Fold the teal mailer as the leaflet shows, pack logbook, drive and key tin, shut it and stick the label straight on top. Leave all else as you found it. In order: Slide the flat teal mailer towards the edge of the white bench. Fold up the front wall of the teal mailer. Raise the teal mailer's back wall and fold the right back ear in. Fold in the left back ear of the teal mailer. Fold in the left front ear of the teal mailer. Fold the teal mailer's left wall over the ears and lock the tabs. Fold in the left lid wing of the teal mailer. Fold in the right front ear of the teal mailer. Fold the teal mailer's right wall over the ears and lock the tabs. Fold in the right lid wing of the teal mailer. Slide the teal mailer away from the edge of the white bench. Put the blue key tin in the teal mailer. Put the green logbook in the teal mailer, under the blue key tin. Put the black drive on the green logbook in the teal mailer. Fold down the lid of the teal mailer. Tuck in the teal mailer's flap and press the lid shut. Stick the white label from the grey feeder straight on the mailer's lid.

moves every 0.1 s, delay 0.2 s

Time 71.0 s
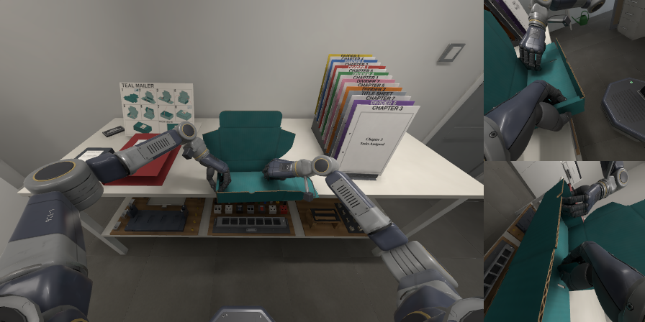C541 R531631369486588545404477515000t513544622i519558625m504556624r488554621l472554609e599609280 L477624350497591458401491488006t516462623i521443624m504440624r488438620l473440609e411570308 E500541

R500508497t505516493i501488496 L503502504483498499500t502481492
Rt504517493l500499499 L503507502i500505498m500502499
L503511500t505480491i500504499
L502514500
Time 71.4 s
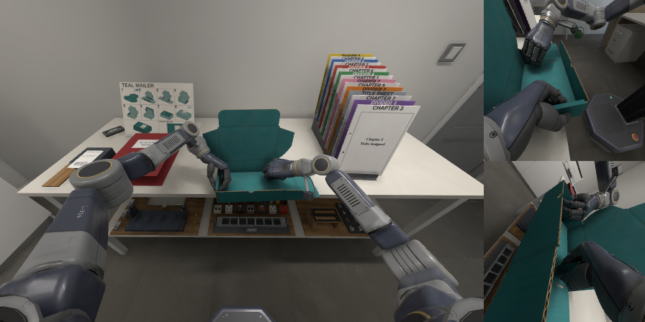C541 R531630369487588545404478515000t513544622i520558625m504555624r488554621l472554609e599609280 L477624351499580440401490489006t514463624i520444623m504440623r488438620l472439609e422574312 E500541

L502514500t505478491i500502499
L502513499t502480492i500506498
L502512499
hold
